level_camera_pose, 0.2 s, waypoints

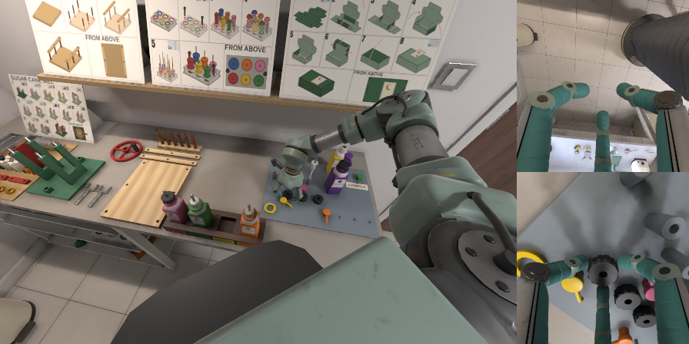R 122 663 439, 0 100 0, 98 0 21, 43, tips 0 -29 146, 25 15 146, -26 15 146. L -488 105 -38, 0 100 0, 88 0 47, 40, tips 0 28 146, 24 -14 146, -24 -14 146. Head -25 50. Camera 690, 0 77 64, 100 0 0
R530666360500600500598500521043t500500500i500500500m500500500 L378526241500600500588500547040t500500500i500500500m500500500 E500500

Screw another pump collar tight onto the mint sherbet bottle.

R530666360500600500598500522036t500504500i497498500m502498500 L378526240500600500588500547040
